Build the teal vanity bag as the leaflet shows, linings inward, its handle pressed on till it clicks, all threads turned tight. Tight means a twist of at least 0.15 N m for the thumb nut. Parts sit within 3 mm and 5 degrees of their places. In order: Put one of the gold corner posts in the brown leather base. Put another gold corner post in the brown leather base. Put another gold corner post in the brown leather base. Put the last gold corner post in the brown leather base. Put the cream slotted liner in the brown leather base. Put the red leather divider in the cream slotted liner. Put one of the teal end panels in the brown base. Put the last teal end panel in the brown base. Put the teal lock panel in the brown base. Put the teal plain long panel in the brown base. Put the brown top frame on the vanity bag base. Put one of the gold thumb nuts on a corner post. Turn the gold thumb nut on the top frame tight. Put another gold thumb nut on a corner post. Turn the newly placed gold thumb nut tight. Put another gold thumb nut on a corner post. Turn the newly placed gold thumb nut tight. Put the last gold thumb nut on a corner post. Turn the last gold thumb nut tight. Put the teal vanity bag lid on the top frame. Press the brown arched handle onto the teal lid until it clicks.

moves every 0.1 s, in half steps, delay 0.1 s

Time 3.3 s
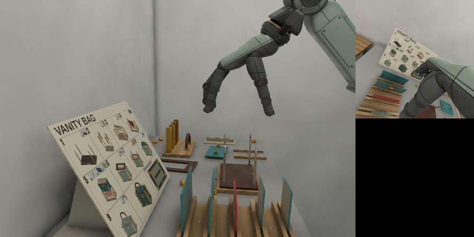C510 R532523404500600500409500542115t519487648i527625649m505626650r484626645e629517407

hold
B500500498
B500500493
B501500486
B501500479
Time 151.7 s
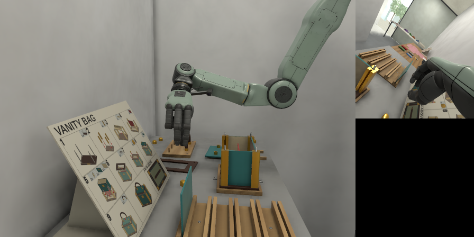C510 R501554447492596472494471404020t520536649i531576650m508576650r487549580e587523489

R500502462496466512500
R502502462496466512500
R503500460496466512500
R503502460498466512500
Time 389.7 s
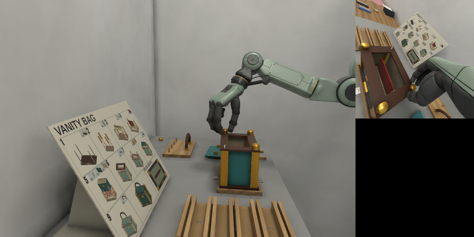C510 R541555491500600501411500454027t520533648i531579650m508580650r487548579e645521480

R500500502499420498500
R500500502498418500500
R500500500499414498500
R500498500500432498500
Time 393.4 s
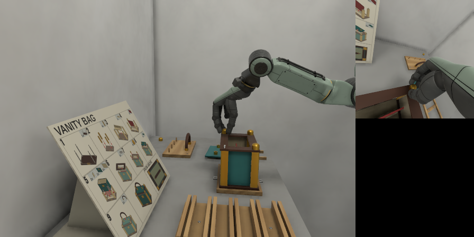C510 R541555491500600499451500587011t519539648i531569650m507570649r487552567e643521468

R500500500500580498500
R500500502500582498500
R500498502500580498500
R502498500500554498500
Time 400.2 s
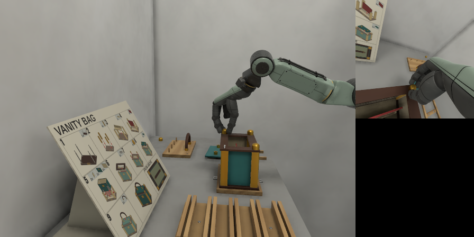C510 R541555491500600499444500583012t518538648i531569650m508570649r487551568e645522469

R500500500500578498500
R500500500500582498500
R500500500500582500500
R500498500500572500500
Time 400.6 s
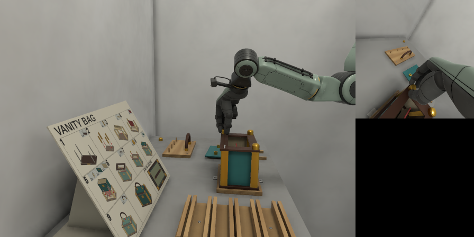C510 R541555491499600500502500600012t518538648i531569650m508570649r487551568e630515466

R500498500500540498500
R500498500499512498500
Rt503513496i499492497m499496498r500501500
Rt503511498m499496499
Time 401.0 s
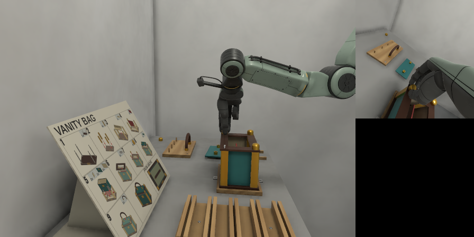C510 R541555491500600500521500598012t518538648i531570650m508570649r487551568e624512465

R500498500500498500500t502507498i499495498m500498499
R500500500500496500500t500502500i499499500m501499500r500499500
R500500500500496500500t500500499i499501500m501500500
R500498500500494500500t500499500m500501500
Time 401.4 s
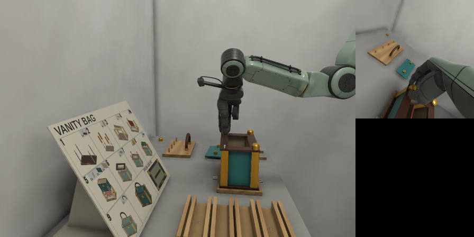C510 R541555491500600500519500598014t518537649i531570650m508571649r487551568e624512466

R500500500500492500500i500501500
R500500500500490500500t500499500m500501500
R500500498500478500500t500497500i500504500m500504500
R500500498500450500500t500494500i500508500m500508500r500499504
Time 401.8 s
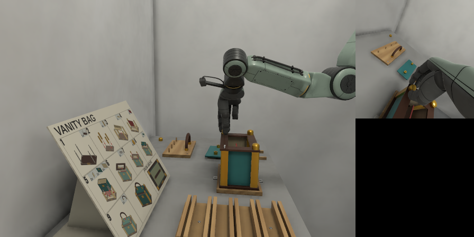C510 R541555491500600500508500600018t518535649i531573650m508573650r487551568e627514466

R502500500500426500500t501496500m500508500r500499506
R501500502500420502500t501499500m500504500r500500508
R502500500500420502500t501502500r500499507
R502500500500424502500i500500499m500499500r500499506
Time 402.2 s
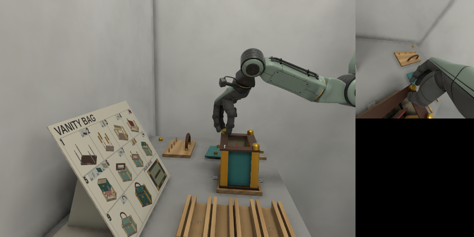C510 R541555491501600500458501591029t519532649i531580651m508580650r487550575e639519467

R500500500500428502500
R500500500500430500500
R500500500500432500500
R500500502498434501500
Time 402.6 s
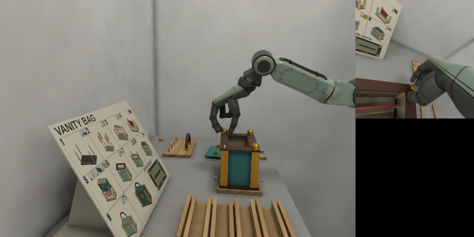C510 R541555491501600501417501555027t519533649i531579650m508579650r487549579e650523470

R500502502498434501500
R500500502500434502500
R500500500500436502500
R500500500498436500500
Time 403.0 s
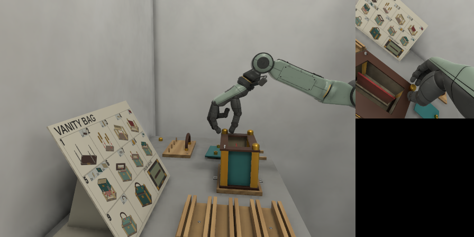C510 R541555491500600501400500507027t519533649i531579650m508579650r487549579e652523474

R500500502498434500500
R500500502498432500500
R500500502498430500500
R500500502500424500500
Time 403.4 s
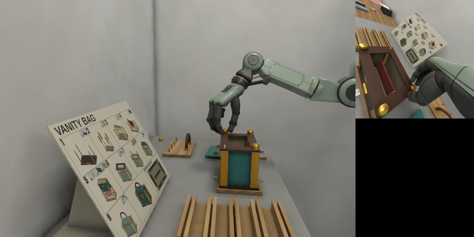C510 R541555491500600500410500457027t519533649i531579650m508579650r487549579e645521479

R500500500500420498500
R500500500499418498500
R500500500499416498500
R502498500499426498500
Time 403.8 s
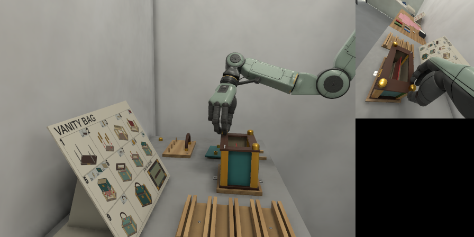C510 R541555491499600501459500409027t519533649i531579650m508579650r487549579e628512488

R500498500499460498500
R500498500
hold
hold
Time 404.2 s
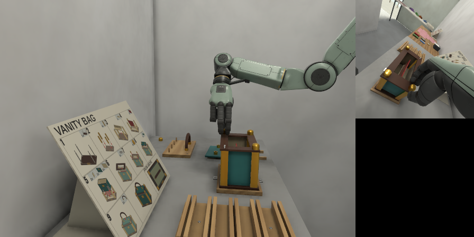C510 R541555491500600500476500403027t519533649i531579650m508579650r487549579e622509490

R500500500500500500500t500502500i500499500m500498500
Rt500505500i500496500m500495500
hold
Rt500504500i500496500m500495500
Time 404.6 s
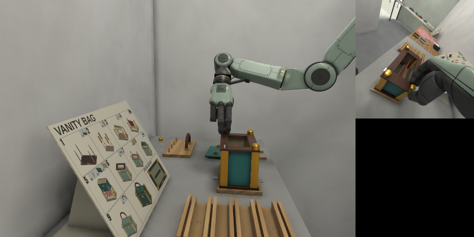C510 R541555491500600500476500403020t519536649i531576650m508575650r487549579e622509490

Rt500499500i500496500m500495500
Ri500496500m500495500
Ri500496500m500495500
Ri500496500m500501500
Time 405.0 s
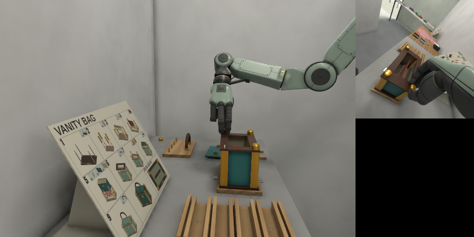C510 R541555491500600500476500403017t519536649i531572650m508571650r487549579e622509490

Ri500496500
Rt500503499i499500500m500498499
Rt501508498i499498499m500494498r500500499
Rt501509498r500500496
R500500500502514500500t501509498i499496498
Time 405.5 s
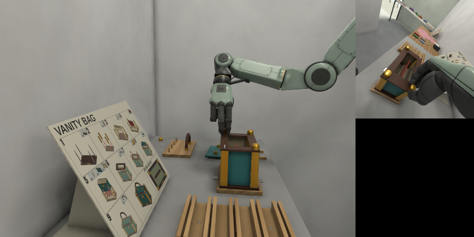C510 R541555491500600500476500403015t519537648i531571650m509571650r487549579e622509490

R500500500502548500500t501510498i499495498m499494498r500500496
R502500500500576500500t501511498r500500497
R502500500500584500500t501512497m499494498r500500497
R500500500500582500500t501513496i499494498m500493497r500501497
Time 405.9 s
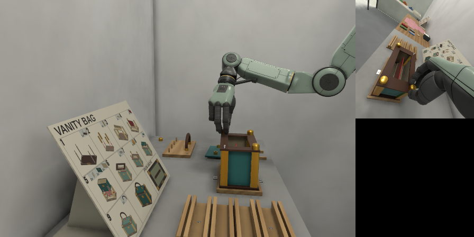C510 R541555491501600500446501416013t519538648i530570649m508570650r487549574e631514487

R500500500500578502500t502514496i499493498m500491497r500501497
R500502500500572502500m500491496r500501497
R500500498502570500500t501515496r500501497
R500500498502568500500
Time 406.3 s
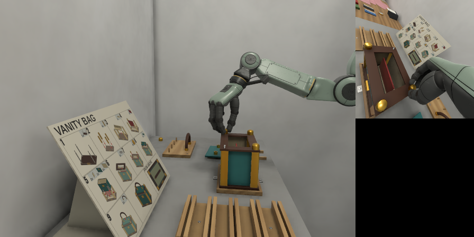C510 R541555491501600499408500462013t519538648i531570650m509570650r487550570e645521480

R500502498500566500500
R500500500500566500500r500501499
R500500498502564500500
R500502498502564500500
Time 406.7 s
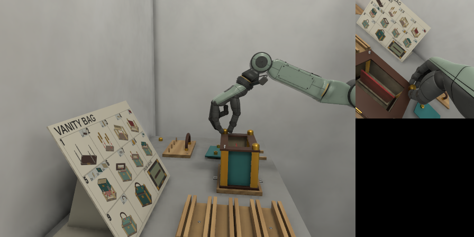C510 R541555491501600499402501519013t519538648i531570650m509570650r487551568e652523473

R500500498502564500500
R500500498500566500500
R500502500500568498500
R500500500500568498500
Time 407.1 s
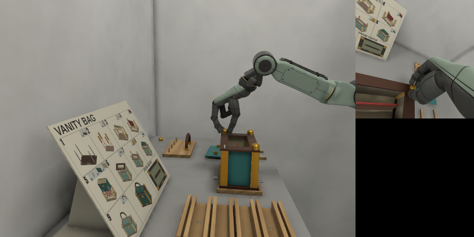C510 R541555491500600499419500558013t519538648i531570650m509570650r487551568e651523471

R499500498502572499500
R499502498502576499500
R498500500500580498500
R498500500499582498500
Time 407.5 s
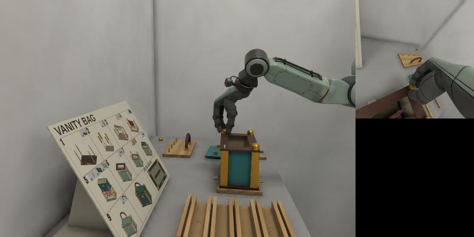C510 R541555491499600500469500595013t519538649i531570650m509570650r487551568e636518467

R498500500500582498500
R500500498500560498500
R500500500500528498500t503515495m499491496
hold
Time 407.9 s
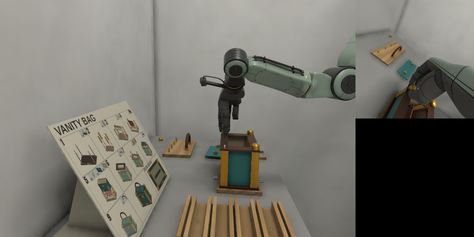C510 R541555491499600500518500598013t518538649i531570650m509570650r487551568e625513465

hold
R500500500498496500500t502511497i499496498m499494497
R498500500500494500500t500503499i500499499m500498499
R498500500500494500500t499500500i499500500m500501500
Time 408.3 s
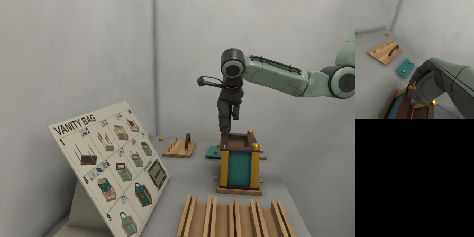C510 R541555491500600500519500598013t519538648i531570649m508570650r487551568e625513465

R500500500500492500500t499499500i500501500
R500500500500490500500m500501500
R500500500500484500500t500499500i500501500m500501500
R500500500500456500500t500497500i500503500m500504500
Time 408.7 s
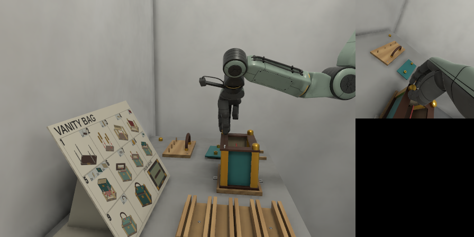C510 R541555491500600500512500599016t519536648i531572649m508572650r487551568e627514466

R500500500500428500500t500494500i500507500m500509499r500499504
R502500500500420500500t500496500m500509499r500499506
R502500500500422502500t501499500m500504500r500499506
R500500500500422502500r500499506
